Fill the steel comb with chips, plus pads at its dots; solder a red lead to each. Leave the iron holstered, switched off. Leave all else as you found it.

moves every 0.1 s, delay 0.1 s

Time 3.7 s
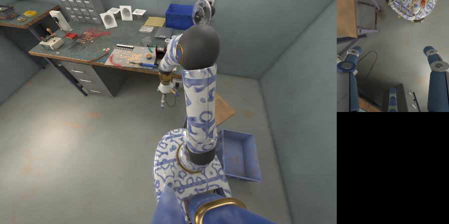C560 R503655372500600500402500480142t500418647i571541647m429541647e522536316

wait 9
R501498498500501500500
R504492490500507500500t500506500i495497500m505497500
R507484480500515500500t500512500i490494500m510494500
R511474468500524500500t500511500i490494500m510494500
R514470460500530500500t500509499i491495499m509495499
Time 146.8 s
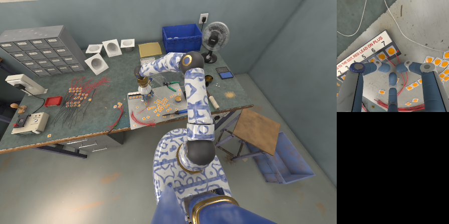C561 R460676377500600500561500421014t500485632i513508632m487507633e523575345

R508492451499514500500
R508499447499525500500
R508502450499534500500
R507503458499538500500
R506503464499539500500
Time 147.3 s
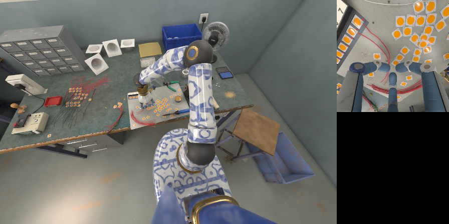C561 R463672355500600501532501405014t500485632i513508632m487507633e524560335

R504504471499539500500
R504505476499540500500
R503506480499540500500
R503507482499538500500
R502507485499532500500
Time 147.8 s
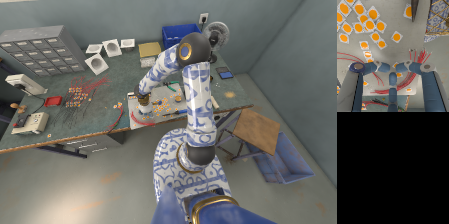C561 R465674341500600501469501405014t500485632i513508632m487507633e517551325

R502505490499524500500
R501503495499513500500
R500501498500505500500
hold
hold
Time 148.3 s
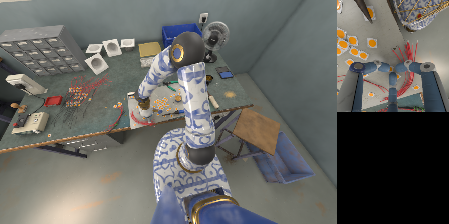C561 R466677335500600500432500427014t500485632i513508632m487507633e512549322

hold
hold
hold
R505500497500497500500
R509501494500494500500
R511502493500492500500
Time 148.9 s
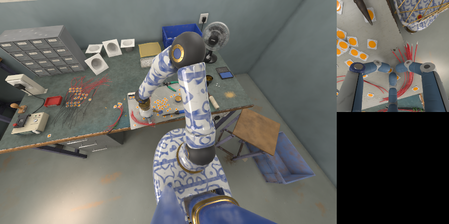C561 R467677335500600500434500425014t500485632i513508632m487507633e513549322

R510504494500493500500
R506505496500495500500
R502505498
R500506500
R500506500
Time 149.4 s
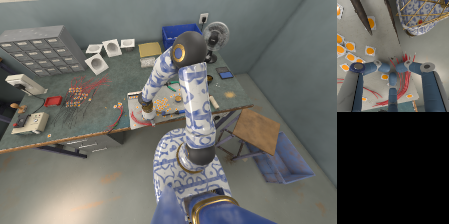C561 R470679333499600500441500419014t500485632i513508632m487507633e513548322

R500504500
hold
Ri500500501
hold
Rt500503501i499499501m502499500
Rt500505501i497498501m504498501
Ri496498501
Rt500504500i496498500m504498500
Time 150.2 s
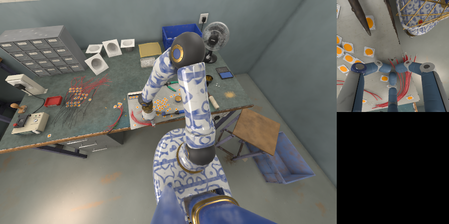C561 R470680333499600500441500419010t500488632i512507632m489506632e512549322

Rt500504500i496498500m504498500
Rt500504500i496498500m504498500
Rt500504501i497498501m504498501
Rt500505500i496498501m504497500
Ri496497500m505497499
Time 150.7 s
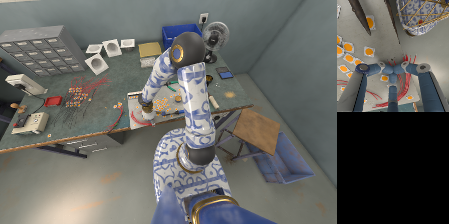C561 R470680333499600500441500419000t500493633i507505632m493504633e513549322

Rt500506499i500499500m506496499
Rt500507499
Rt500502498i498498498m502498498
Rt500504496i494496496m505496495
Rt500505496i492495495m507495494
R500502500i493495496
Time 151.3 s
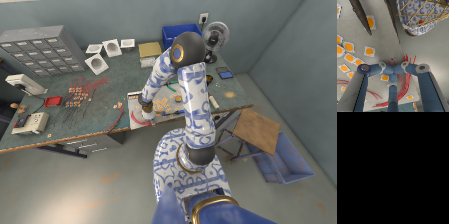C561 R470680333499600500441500419000t500494633i507505633m494504634e513549322

R500499500
R500495501
R499489503
R498486505
R499490504
hold
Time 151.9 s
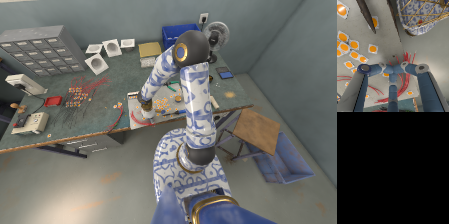C561 R470676334499600500441500419000t500495634i506504634m494504634e515547321

hold
hold
R500492500500491500500
R500483501500481500500
R499473503500470500500
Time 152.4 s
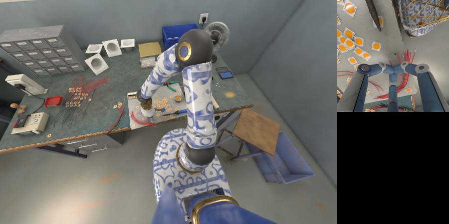C561 R470673334499600500448500415000t500495634i506504634m494504634e517546320

R498469505500463500500e526496498
R498468507500459500500e526499500
R496470510500458500500
R491473517500458499500
R485477525500460500500
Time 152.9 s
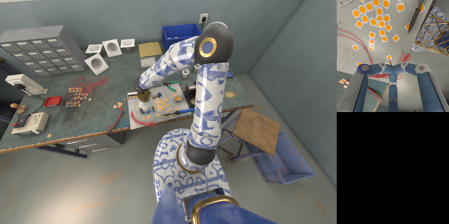C561 R468658338500600500513500401000t500495634i506504634m494504634e528544319

R479480533500465500500
R475483538500471500500
R472486541500477500500
R474491542500483500500
R481505539501490500500
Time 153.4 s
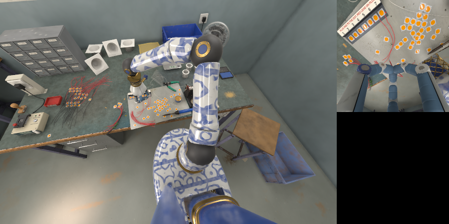C561 R456648356500600499562499422000t500495634i506504634m494504634e528554331

R488520535501495500500
R496534529
R501544523
R503548520
R503547518
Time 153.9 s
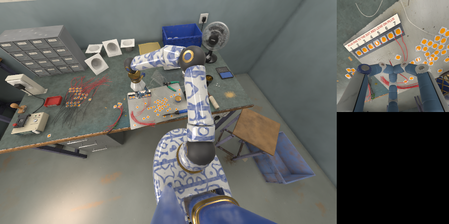C561 R453660371501600499568498426000t500495634i506504634m494504634e521569341

R502539516e497527513
R501530512
R501517506
hold
hold
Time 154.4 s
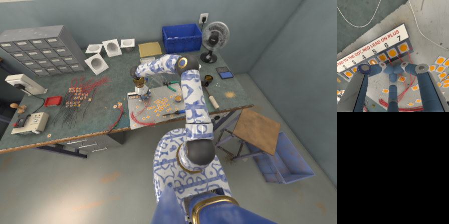C561 R454678378501600499568499426000t500495634i506504634m494504634e519581346

hold
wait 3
R499500500
R498501500500500501500
R498503500
R499503500
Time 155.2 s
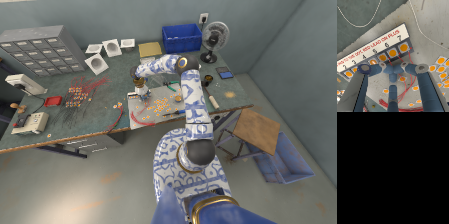C561 R453678378500600500567500426000t500495634i506504634m494504634e519581347

R500503500
R500502500
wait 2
Rt500504497i494496496m506496495
Rt500499498i499499498m501499497
Rt500493499i505502499m495502498
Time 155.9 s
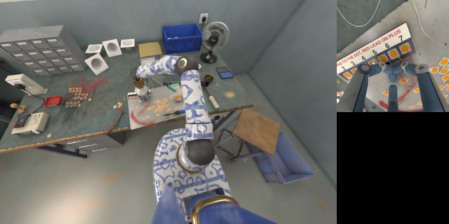C561 R453680378500600500567500426000t500494634i506504634m494504634e519581347

Rt500491499i506503499m493504498
Ri506503500
hold
hold
hold
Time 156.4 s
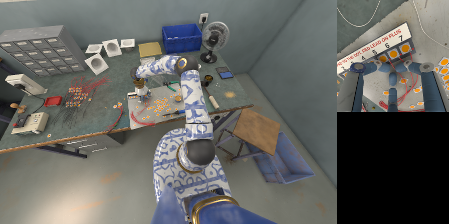C561 R453680378500600500567500426013t500485633i513507633m488507632e519581347

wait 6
R500496500
R500493500
R498493501500500504500
R495496502499501507500
R493499503498501509500
